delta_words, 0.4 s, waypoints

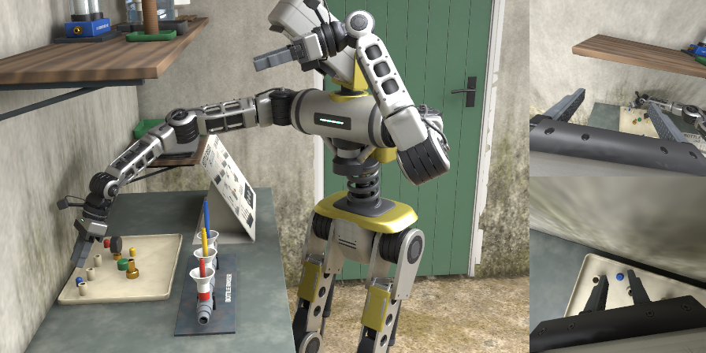R -514 669 1361, -38 89 -24, -54 0 84, 34. L -14 148 1177, -96 28 -3, -2 5 100, 110. Base. Camera 1529, -1 32 95, 100 3 0

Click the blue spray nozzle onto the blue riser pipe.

R left 1 down 28 near 1 ccw 1 B500500500
